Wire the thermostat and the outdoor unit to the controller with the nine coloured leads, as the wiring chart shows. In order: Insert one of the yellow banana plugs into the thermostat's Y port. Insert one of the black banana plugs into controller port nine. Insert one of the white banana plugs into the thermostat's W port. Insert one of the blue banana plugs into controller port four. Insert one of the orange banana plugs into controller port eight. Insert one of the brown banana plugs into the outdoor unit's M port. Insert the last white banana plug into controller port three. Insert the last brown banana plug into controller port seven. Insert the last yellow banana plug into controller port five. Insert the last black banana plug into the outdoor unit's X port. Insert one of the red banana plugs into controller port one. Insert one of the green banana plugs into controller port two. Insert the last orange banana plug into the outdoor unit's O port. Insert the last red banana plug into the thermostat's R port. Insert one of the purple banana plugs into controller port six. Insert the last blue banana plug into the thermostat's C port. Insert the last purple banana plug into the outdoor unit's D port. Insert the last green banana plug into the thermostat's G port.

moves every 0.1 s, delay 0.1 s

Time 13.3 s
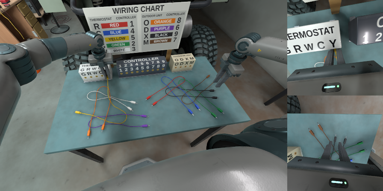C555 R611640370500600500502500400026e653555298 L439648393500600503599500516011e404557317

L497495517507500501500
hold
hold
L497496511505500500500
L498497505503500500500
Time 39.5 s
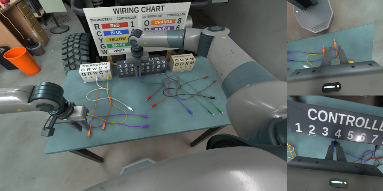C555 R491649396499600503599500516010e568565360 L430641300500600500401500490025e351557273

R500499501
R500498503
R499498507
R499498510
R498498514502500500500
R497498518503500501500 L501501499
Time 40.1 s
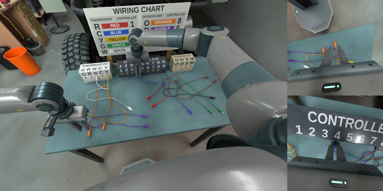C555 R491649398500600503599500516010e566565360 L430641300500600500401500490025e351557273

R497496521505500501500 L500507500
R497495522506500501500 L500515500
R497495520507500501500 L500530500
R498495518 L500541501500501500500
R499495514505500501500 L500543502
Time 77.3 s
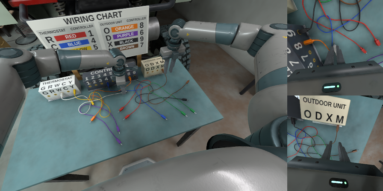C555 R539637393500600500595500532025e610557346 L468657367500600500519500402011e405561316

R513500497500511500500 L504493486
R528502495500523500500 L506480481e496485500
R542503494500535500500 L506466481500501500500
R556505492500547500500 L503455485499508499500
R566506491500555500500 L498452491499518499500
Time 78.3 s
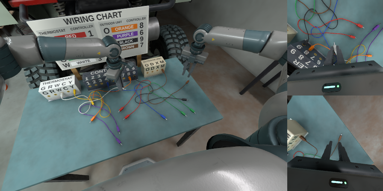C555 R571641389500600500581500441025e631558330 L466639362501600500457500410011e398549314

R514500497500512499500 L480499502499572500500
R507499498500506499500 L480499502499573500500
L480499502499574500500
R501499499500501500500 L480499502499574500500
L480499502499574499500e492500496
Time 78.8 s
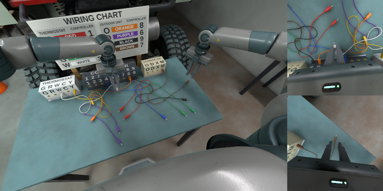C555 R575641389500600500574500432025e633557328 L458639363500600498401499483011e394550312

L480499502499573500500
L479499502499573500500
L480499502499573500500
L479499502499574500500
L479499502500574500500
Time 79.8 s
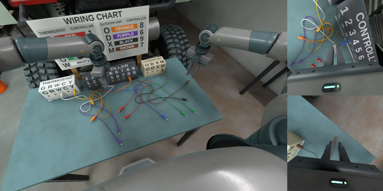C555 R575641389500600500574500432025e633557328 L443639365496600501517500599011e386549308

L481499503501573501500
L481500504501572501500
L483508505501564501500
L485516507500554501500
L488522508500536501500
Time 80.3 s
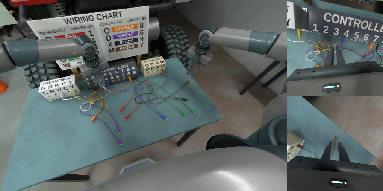C555 R575641389500600500574500432025e633557328 L437641368497600505587500549011e381551305

L492524508500521500500
L495519506501510500500
L498513503
hold
L499503499
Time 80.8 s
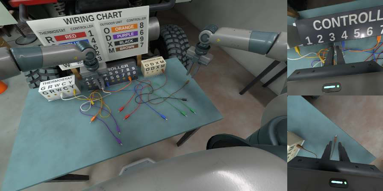C555 R575641389500600500574500432025e633557328 L435648370498600506595500532011e382555305

hold
hold
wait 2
L498499502
L497499506
L496499509
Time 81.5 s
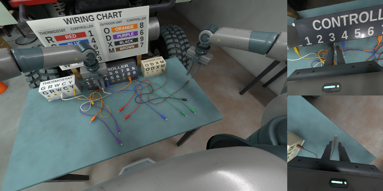C555 R575641389500600500574500432025e633557328 L435648370498600506595500532011e382556305

L496499510
hold
L497497506
L498497503
hold
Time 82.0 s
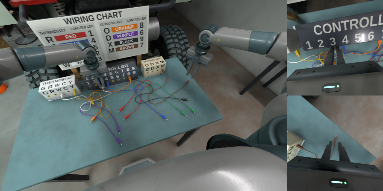C555 R575641389500600500574500432025e633557328 L434649373498600505595500531011e383556306

hold
L498497503
L497497507502500501500
L495496511503500501500
R499500499 L494495514505500501500
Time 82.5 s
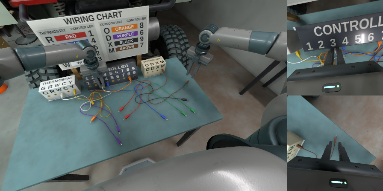C555 R575641389500600500574500432025e633557328 L434649374498600505595500531011e384557307

R499506499500501500500 L493495518506500502500
R500515499 L493495518507500502500
R500530499500502500500 L493495518
R501542500500502500500 L493495516
R500543501 L495496511505500501500
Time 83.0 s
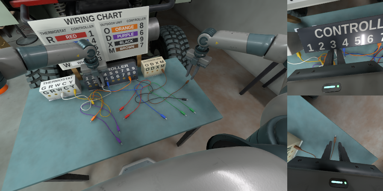C555 R575648390500600500573500431025e632560330 L433648377497600506595501531012e385557309

R500535501 L496497506503500500500
R499522500 L498498503502500500500
L499498500501500500500
hold
hold
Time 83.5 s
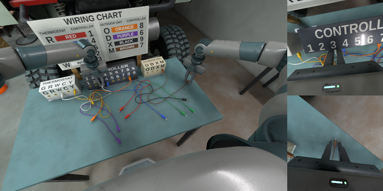C555 R576657389500600500572500431025e631563330 L433648376498600506595500531011e384557307

hold
R500499498500500500474
hold
hold
hold
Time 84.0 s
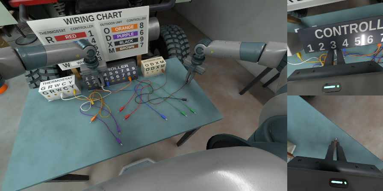C555 R576657389500600500572500431010e631563329 L433648376497600506595500531011e384556307

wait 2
R500492499 L499498499
R499483499 L499498499500500499511
R495466499501499500500
R489453498501497499500 L499498498
R470451496500492499500 L500493495499500500500
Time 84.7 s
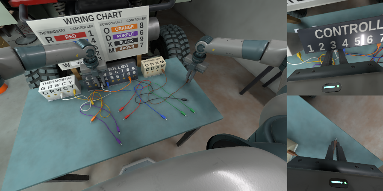C555 R575650389500600500573501431010e632561328 L433648376498600506595500531022e384556306

R450457494500485499500e478487523 L502487490498499500500e501492501
R430472492500479499500 L504478482496494499500e497486499
R418484491500476499500 L504473476495485498500e493481496
R412493490500474500500 L501476474496470498500
R408496490501473500500 L497483476497454498500
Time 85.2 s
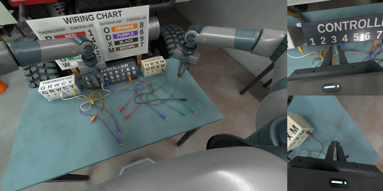C555 R551639386501600500587499451010e620558339 L434641370499600502590500543022e382551305

R408498489501472500500 L494492479499442499500
R407499489501472500500 L492498482499434499500
R407499490501472500500 L490499483500431499500
R407499490501473501500 L489500483500429500503
R407499490501473501500 L490500483500428500500e487499491
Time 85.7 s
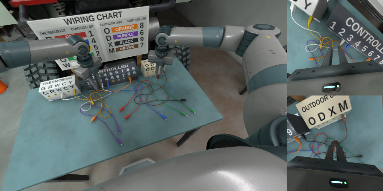C555 R516640383501600501599499485010e595560353 L432640363500600500531500595024e377550301

R407498489501473501500 L490500483500428500500e488498491
R408498489501472501500 L490500483500428500500e489497491
R410500490501473501500 L490501483500428500500e488498490
R419509493501476501500 L489501483500428500500e488501490
R432518498501481501500 L490501483500428500500e488502490
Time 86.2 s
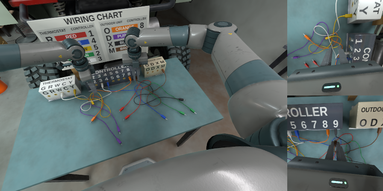C555 R482640380500600502598500521010e565562360 L428640357500600500441500581025e372548297

R454524502501487501500 L490500483500428500500e487502489
R473524504 L491500483500428500500e489501490
R489519504 L491500484500428500500e489501490
R496513502 L491500484500429500500e490499490
L492500485500433500500
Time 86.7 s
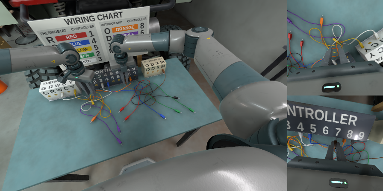C555 R471649381499600502595500532010e553567360 L424641351500600500400500500025e367549293

R500502500501500500500 L492500486500440500500
L494500489500452500500
L496500491500465500500
L498500494500478500500
L499499496500487500500
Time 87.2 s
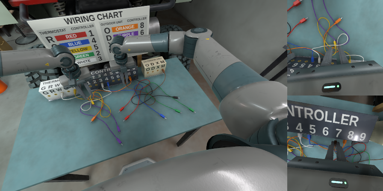C555 R470649381499600503595500532010e553567360 L422641347500600500418500442025e364548290

L500499498
hold
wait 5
R502499500 L502499500
hold
hold
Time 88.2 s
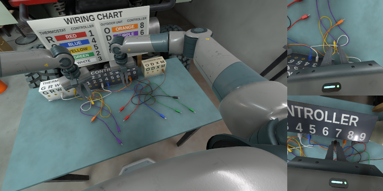C555 R470649381499600503595500532010e553567360 L422641347500600500422500438025e364548289

hold
hold
R500500501
R499500504
R498500507
R497499510
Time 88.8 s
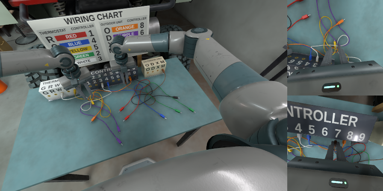C555 R470649382499600503595500532010e553567360 L422641347500600500422500438025e364548290

R496498514501500500500
R494497518503500501500
R494496520505500501500
R494495521506500502500
R494495519507500502500
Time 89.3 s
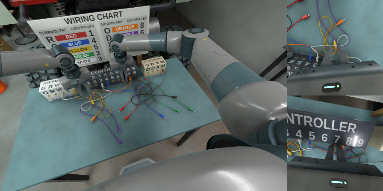C555 R469649387499600503595500532010e550567360 L422641348500600500422500438025e364548290

R495495518
R497496513505500502500
R499497507503500501500
R500498504502500501500
R500498501501500501500
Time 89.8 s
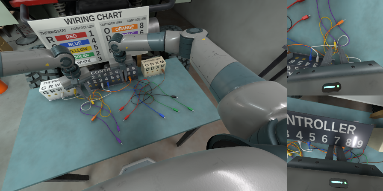C555 R468649388499600504595499532010e549567361 L422641348500600500422500438025e364549291

R500498501
hold
hold
L504503493500501500493
L509510488500503500500
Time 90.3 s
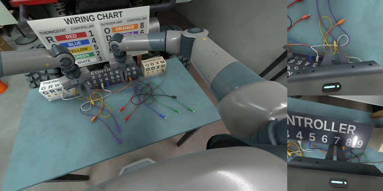C555 R469649387499600504595500532010e550567360 L422641348500600500422500438025e364549290

L515523479500506500500
L519533474500507500500
L517537478500506500500
L511535485500504500500
L506526493e505515504
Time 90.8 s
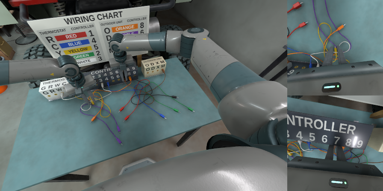C555 R469649387499600504595500532010e550567360 L427651341500600500418500443018e365555290

L502518497
L498509502
L495503507
L492501512
L490500515
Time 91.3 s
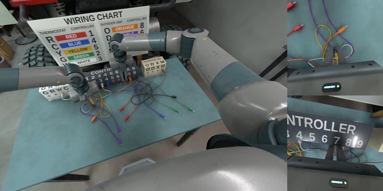C555 R469649387499600504595500532010e550567360 L427657341500600500417500444018e366557291

L490499516
L490499516
L492499513
L494499509
hold
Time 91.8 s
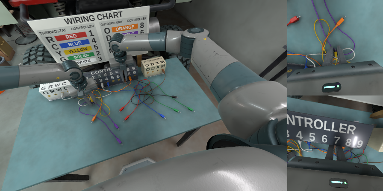C555 R469649387499600504595500532010e550567360 L423657346500600500417500444018e366558291

hold
hold
hold
hold
L500497499501500501500
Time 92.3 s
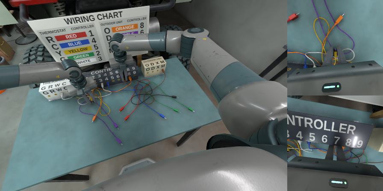C555 R469649387499600504595500532010e550567360 L423657347500600500417500444018e366558291

L500495500502500502500
L499495503503502502500
L497496506504505503500
L495497510505507503500
L494498512505508503500
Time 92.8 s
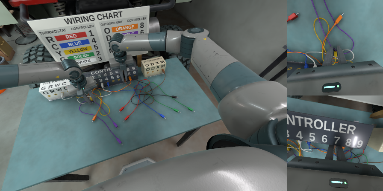C555 R469649387499600504595500532010e550567360 L422656348498600503416500446018e366557292

L494499512506506503500
L494500511506504503500
L495501509505502503500
hold
L498500504502500501500
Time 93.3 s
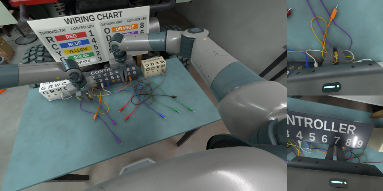C555 R469649387499600504595500532010e550567360 L420656353495599510412500452018e366557292

hold
hold
hold
hold
L504499494
L507499489e501499501
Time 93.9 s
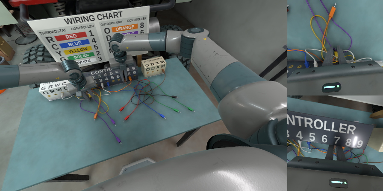C555 R469649387499600504595500532010e550567360 L419656353494599511412500452018e366557291

L511500482e500499500
L513498478e500498500
L513492478
L510484482499500500500
L503477494498500499500
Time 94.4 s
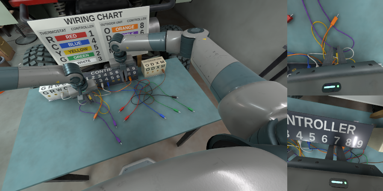C555 R469649387499600504595500532010e550567360 L423655347494599511412500452018e365555291

L496473505497500499503
L491478514
L490484518
L492492515
L494496510
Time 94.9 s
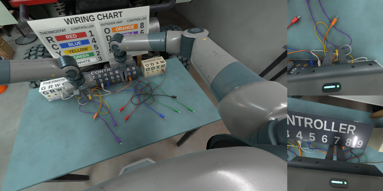C555 R469649387499600504595500532010e550567360 L421647350495599509412500452021e365551291

hold
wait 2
L500499500
hold
hold
L497501502500502500500
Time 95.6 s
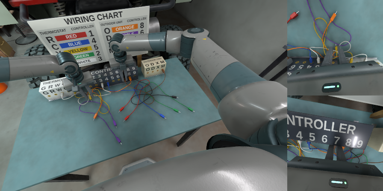C555 R469649387499600504595500532010e550567360 L420647352495599509412500452021e365551291

L494504504500503500500
L493510506
L494514506
L496516504
L498516503
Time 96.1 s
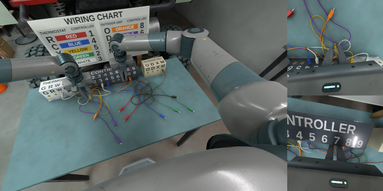C555 R469649387499600504595500532010e550567360 L418651354495600509411500454021e365553291

L499513503
L499510504
L498506504e504503504
L497504505
L498504504
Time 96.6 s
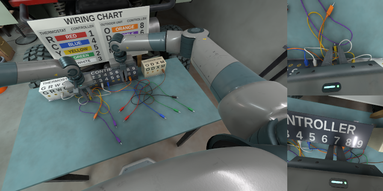C555 R469649387499600504595500532010e550567360 L417655355495600509411500454021e366555292

L499504503
hold
L500502500500500500497
hold
L500500500
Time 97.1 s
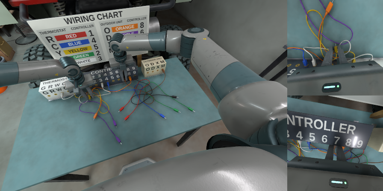C555 R469649387499600504595500532010e550567360 L417656356495600509411500454021e367556292

hold
hold
hold
hold
hold
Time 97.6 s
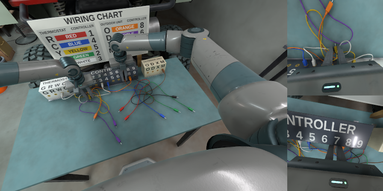C555 R469649387499600504595500532010e550567360 L417656356495600509411500454018e367556292

L500499499500500500491
L499499498500500500491
L499499498500500500494
L499499498500500500494
L500499499500500500494
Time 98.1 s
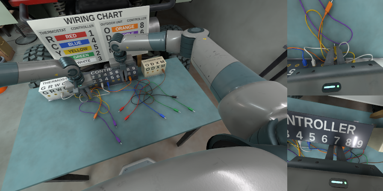C555 R469649387499600504595500532010e550567360 L416656356496600509411500454011e366556292

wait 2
L502493497498500499500
L503487494495500498500
L506479487491501495500
L509474480486503493500
L512475470483505492500
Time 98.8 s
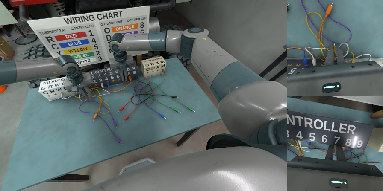C555 R469649387499600504595500532010e550567360 L417652354498600503411500455011e366554291

L514481463482508492500
L514495461487509494500
L513510464494510497500
L509520473501508500500
L506522482505506502500e497509496
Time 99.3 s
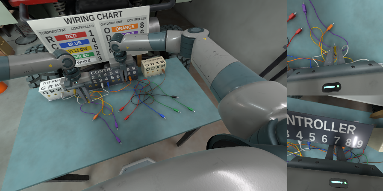C555 R469649387499600504595500532010e550567360 L422649341505599486407500464011e364554290

L504518490506504502500e498506497
L503511495
L501506498503501501500
hold
hold
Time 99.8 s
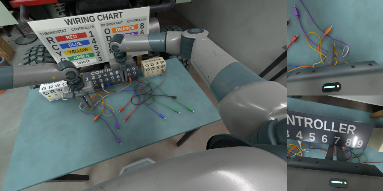C555 R469650387499600504595500532010e550568360 L423656338503600492405500468011e364557289

hold
L501499499
hold
L501500499
L501503499504500502500
L501506499508500503511
hold
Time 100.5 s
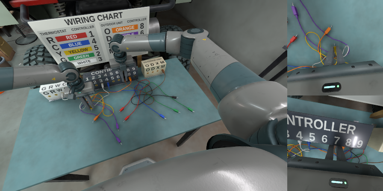C555 R469650387499600504595500532010e550568360 L423657338501600495405500468016e363557289

hold
hold
L500500499501500500500
L501500498
hold
